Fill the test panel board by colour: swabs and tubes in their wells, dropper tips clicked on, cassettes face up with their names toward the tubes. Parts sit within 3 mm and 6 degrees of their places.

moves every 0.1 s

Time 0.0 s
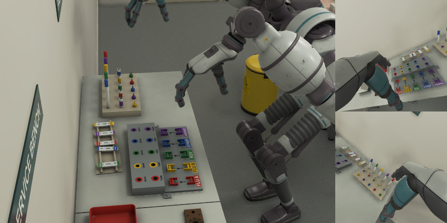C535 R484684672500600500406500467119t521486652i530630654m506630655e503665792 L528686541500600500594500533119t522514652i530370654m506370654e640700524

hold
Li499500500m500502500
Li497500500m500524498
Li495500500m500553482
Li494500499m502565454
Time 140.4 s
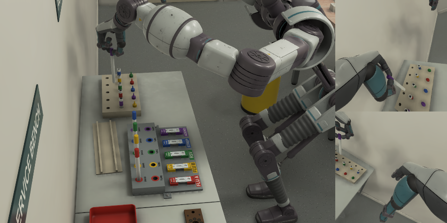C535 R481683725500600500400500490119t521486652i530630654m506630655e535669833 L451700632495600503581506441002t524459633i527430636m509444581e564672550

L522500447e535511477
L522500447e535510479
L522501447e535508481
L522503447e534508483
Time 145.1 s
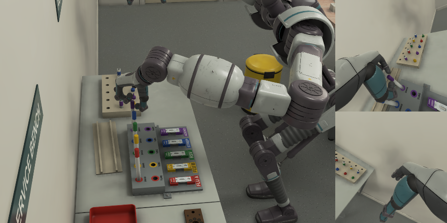C535 R481684725500600500400500490119t521486652i530630654m506630655e535669833 L472722578496600504581506441017t524468634i525416635m509446592e601688531

L499480502e498491500
L496472512500501501500
L492470524499502501500
L488479538498503501500
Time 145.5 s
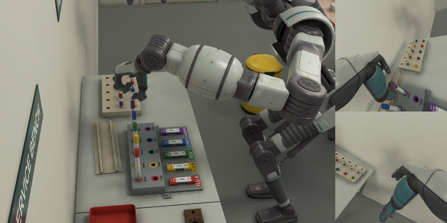C535 R481684725500600500400500490119t521486652i530630654m506630655e535669833 L471712583495600504580507440017t524468634i525416635m509446592e597684532

L485490546497504502500
L484498550497504502500m500500501e473492510
L485501550497505503500e472490511
L485505550497506503500e471493512
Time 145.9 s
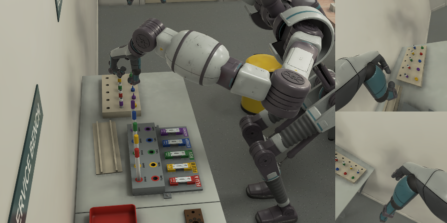C535 R481684725500600500400500490119t521486652i530630654m506630655e535669833 L465709603492600500576506435017t524468634i525416635m509446593e586681536

L485511548496506503500e472496512
L487522544496505503500
L488530539497505503500
L491539531498505503500
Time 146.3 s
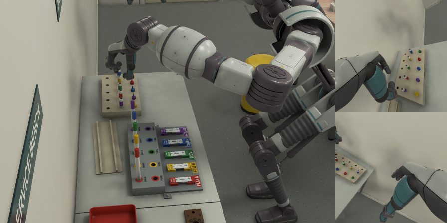C535 R481684725500600500400500490119t521486652i530630654m506630655e535668833 L459717621488599495570505429017t524468634i525416635m509446593e575681541

L493543524498504502500e486511506
L495538516498503502500e491509504
L497527511e495507502
L499513505
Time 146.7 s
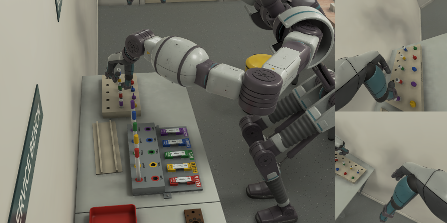C535 R481684725500600500400500490119t521486652i530630654m506630655e535669833 L457732629485599493567505426017t524468634i525416635m509446593e570685543

hold
hold
L500500500
hold
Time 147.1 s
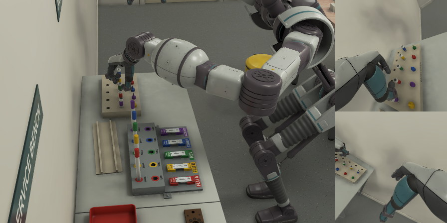C535 R481684725500600500400500490119t521486652i530630654m506630655e535669833 L457733629485599493567505426017t524468634i525416635m509446593e570685543

L500504500t500496500i501504500
L500510500t500495499i501505500
L500517500i501505500
L500520501t500498500i500505500
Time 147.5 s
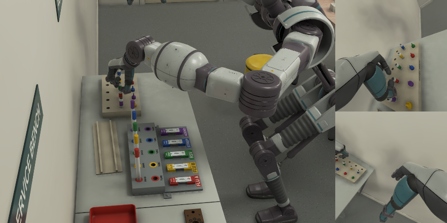C535 R481684725500600500400500490119t521486652i530630654m506630655e535669833 L457738629485599493567505426009t524463633i527421635m509446593e570687543

L500520500t500499500i500505500
L500515500t499498500i500505500
L500509500t500497500i501505500
L501504500t500497500i501505500
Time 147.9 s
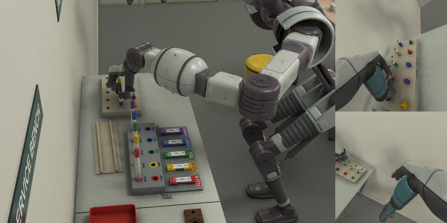C535 R481684725500600500400500490119t521486652i530630654m506630655e535669833 L457743629485599493567505426004t524461633i527428635m509446593e570690543

Lt500496500i500505500
L500500500t500500499i500501499
Lt500498498i500502498m500500497
Lt501497498m500501496
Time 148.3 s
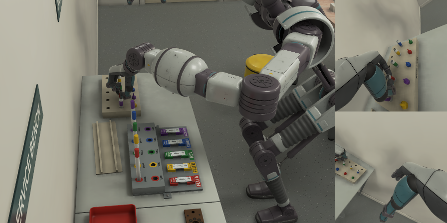C535 R481684725500600500400500490119t521486652i530630654m506630655e535669833 L457744629485599493567505426002t524460633i527429635m509446591e570690543

Lt501496499i501503499m500501496
L500495500m500500496
L500488500m500500496e499492501
L502476500m500500496e503487499
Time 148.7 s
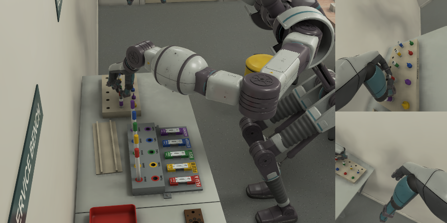C535 R481684725500600500400500490119t521486652i530630654m506630655e535669833 L457741629485599493567505426001t524459633i528429635m509446586e570689543

L507464499500501500500i500504498m500500496
L519461496
L536471491500501500500m500499497
L548484483500502500500
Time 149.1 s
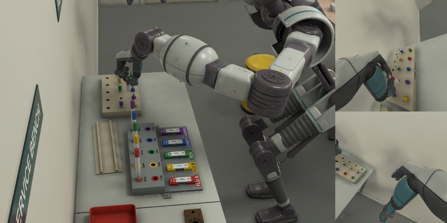C535 R481684725500600500400500490119t521486652i530630654m506630655e535669833 L467727627484599493566505425002t524459633i527429635m509445582e577685540

L550494474e550503479
L544499464500502499500e554504480
L535501455500502499500e551506484
L527500449501502499500e549508487
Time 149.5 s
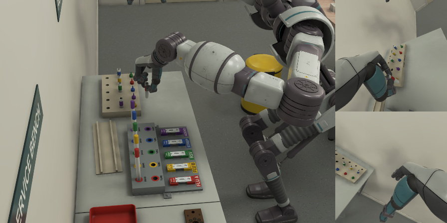C535 R481683725500600500400500490119t521486652i530630654m506630655e535669833 L484726611484598493564506423002t524459633i527430635m509445581e598686532

L522502445501502499500e544508490
L519501443500503499500e538506493
L518501443
L518500444500502499500
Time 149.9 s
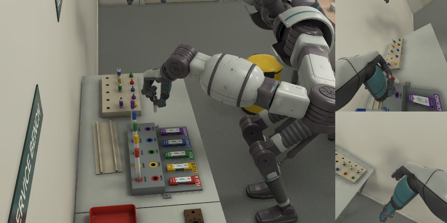C535 R481684725500600500400500490119t521486652i530630654m506630655e535669833 L491726588484599495561506421002t524459633i527430635m509445581e615689528

L518500443500503499500
L518500443500503499500
L518501444499502499500
L518500444499502499500
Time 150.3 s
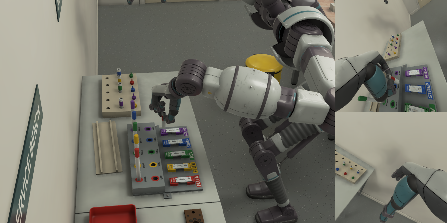C535 R481684725500600500400500490119t521486652i530630654m506630655e535669833 L498726564484599495558506419002t524459633i527430635m509445581e627692527

L518500444499502499500
L517500444500502500500
L516501444500502500500
L510503443499502499500
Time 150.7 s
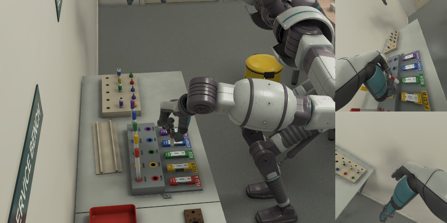C535 R481684725500600500400500490119t521486652i530630654m506630655e535669833 L505726541483599496555506417002t524459633i527430635m509445581e634692527

L500506444499502499500
L486511449
Re501500500 L472516456499501499500e461496500
L466515467
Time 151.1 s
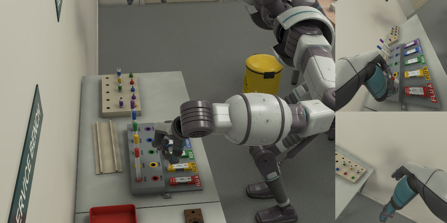C535 R481684725500600500400500490119t521486652i530630654m506630655e535669833 L498731521484599497553506416002t524459633i527430635m509445581e625692527

L469511478499501500500
L480508489
L491503496
L497500500
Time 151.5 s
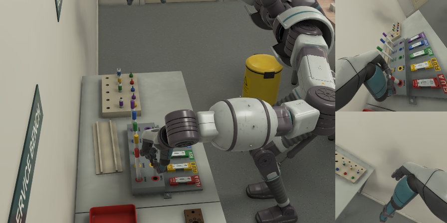C535 R481684725500600500400500490119t521486652i530630654m506630655e535669833 L491734516484599497553506415002t524459633i527430635m509445581e614691528

hold
hold
hold
L499505499502500500500
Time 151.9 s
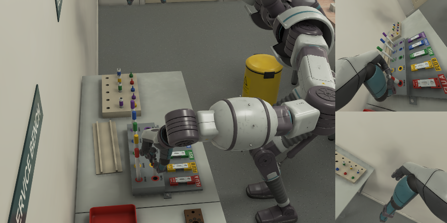C535 R481684725500600500400500490119t521486652i530630654m506630655e535669833 L491734517484599497553506415002t524459633i527430635m509445581e614691528

L499510498504500499500
L499513498504500499500
L499512499
L500512500
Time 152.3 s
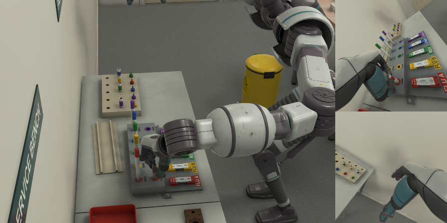C535 R481684725500600500400500490119t521486652i530630654m506630655e535669833 L490739516485599501553509416002t524459633i527430635m509445581e613692528

L500512500
L500513500
L500511500
L500506500
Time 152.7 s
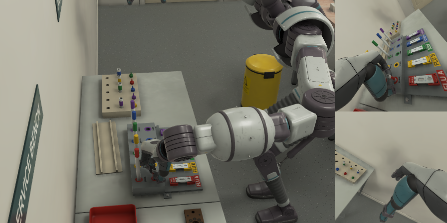C535 R481684725500600500400500490119t521486652i530630654m506630655e535669833 L490743516485599501553509415002t524459633i527430635m509445581e613693528

hold
hold
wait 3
Lt500498500i500502500
L500502500t500499500i500501500
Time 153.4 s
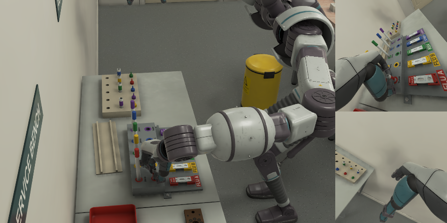C535 R481684725500600500400500490119t521486652i530630654m506630655e535669833 L490743516485599501553509416002t524460633i527430635m509445581e613693528

Lt500501500i500499500
hold
Lt500501500i500499500
Lt500502500i500499500
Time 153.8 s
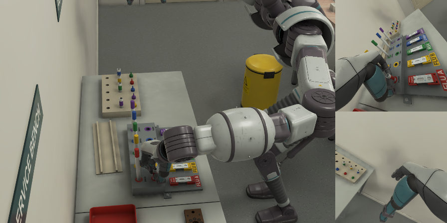C535 R481684725500600500400500490119t521486652i530630654m506630655e535669833 L490744516485599501553509416004t524461633i527428635m509445581e613693528

Lt500506500i499494500m500500501
Lt500508500i498489500m500501506
Lt500507500i498490500m500500507
Lt500503500i499494500m500500507
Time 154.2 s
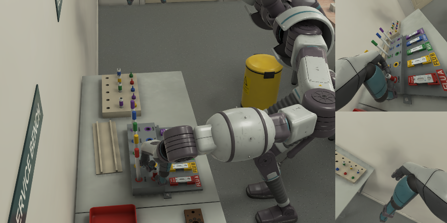C535 R481684725500600500400500490119t521486652i530630654m506630655e535669833 L490744516485599501553509416016t524468633i526418635m509446587e613693528

Lt500499500m500500505
Li500499500m500500504
hold
L500499500
hold
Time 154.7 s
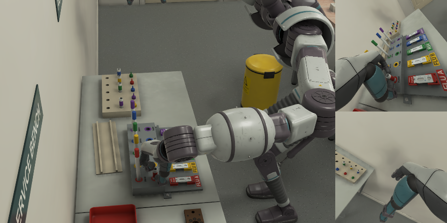C535 R481684725500600500400500490119t521486652i530630654m506630655e535669833 L490744516485599501553509416016t524467633i525416635m509446592e613693528

hold
L499499500
hold
L500493500
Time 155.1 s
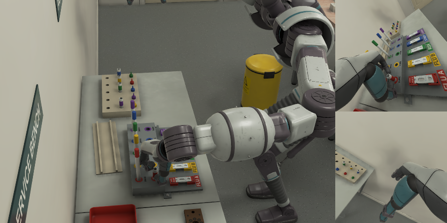C535 R481684725500600500400500490119t521486652i530630654m506630655e535669833 L490743516485599501553509416016t524467633i525416635m509446592e613693528

L501482500
L507471505
L518465513500499500500
L529471524
